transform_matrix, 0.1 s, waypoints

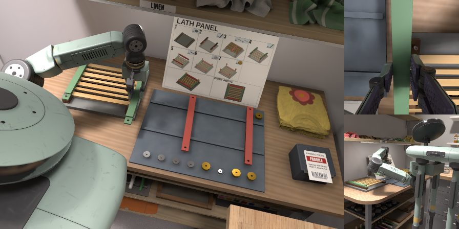R 626 -32 908, 0 0 -100, -13 99 0, 25. Base. Camera -45 -306 1682, 62 12 -77, 28 -96 8
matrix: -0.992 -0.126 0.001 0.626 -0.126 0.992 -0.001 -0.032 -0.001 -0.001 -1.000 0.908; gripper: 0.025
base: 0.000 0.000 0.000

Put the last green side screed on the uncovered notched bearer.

matrix: -0.992 -0.127 0.001 0.644 -0.127 0.992 -0.002 -0.025 -0.001 -0.002 -1.000 0.907; gripper: 0.015
